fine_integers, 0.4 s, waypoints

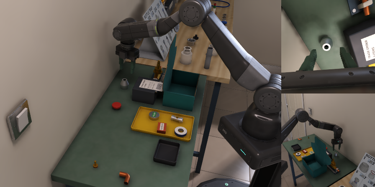R 452 -553 111, 0 0 -100, -57 82 0, 56. Base. Camera 902 676 887, -32 -75 -58, -93 37 4
45247,-55254,11081,-9345,29989,-28,5613,0,0,0

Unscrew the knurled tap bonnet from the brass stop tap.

36934,-55811,14474,727,31409,-11,5614,7,11,-1
